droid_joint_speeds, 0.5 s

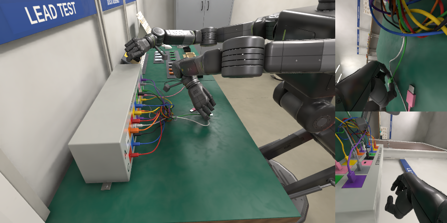R joints 78 37 -64 64 135 -34 -119, 731 -150 183, 83 31 -47, -13 92 37, 6, tips 17 32 106, 18 62 108, 6 43 74, -10 40 66, -21 39 59. L joints 97 -1 -114 70 113 -115 148, 389 45 9, -57 0 -82, 0 -100 0, 3, tips 18 -35 106, 19 -62 108, 6 -45 63, -10 -42 56, -22 -42 51. Torso joints 221. Base. Camera 572 623 431, -2 -83 -56, -100 4 -2

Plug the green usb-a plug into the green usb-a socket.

[-0.01, 0.00, 0.00, -0.01, 0.00, 0.00, -0.01, 0.94, 0.000, 0.000, 0.000, 0.000, 0.000, 0.000, 0.000, 0.000, 0.000, 0.000, 0.000, 0.000, 0.000, 0.000, 0.000, 0.06, 0.00, -0.01, 0.03, 0.06, -0.01, 0.00, 1.00, -0.001, 0.003, 0.001, -0.001, -0.002, 0.001, 0.000, 0.000, 0.003, 0.000, 0.000, 0.000, 0.000, 0.000, 0.000, 0.003, 0.000, 0.000, 0.000]
